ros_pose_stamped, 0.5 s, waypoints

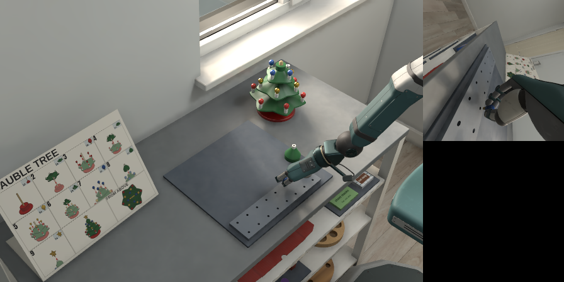R 425 291 52, 51 -9 -86, 31 95 8, 8, tips 14 36 124, 24 55 125, 6 61 125. Camera -146 1190 1195, 52 -52 -68, -71 -71 0
pose: {position: {x: 0.4249, y: 0.2908, z: 0.0519}, orientation: {x: 0.161, y: 0.949, z: -0.004, w: 0.269}}
gripper: {position: 0.0076}
thumb: {thumb_x: 0.0139, thumb_y: 0.0356, thumb_z: 0.1238}
index: {index_x: 0.0239, index_y: 0.0551, index_z: 0.1248}
middle: {middle_x: 0.0062, middle_y: 0.0614, middle_z: 0.1255}

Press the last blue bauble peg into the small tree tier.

pose: {position: {x: 0.4253, y: 0.2912, z: 0.0524}, orientation: {x: 0.163, y: 0.949, z: -0.005, w: 0.270}}
gripper: {position: 0.0000}
thumb: {thumb_x: 0.0158, thumb_y: 0.0489, thumb_z: 0.1198}
index: {index_x: 0.0220, index_y: 0.0501, index_z: 0.1229}
middle: {middle_x: 0.0060, middle_y: 0.0519, middle_z: 0.1220}
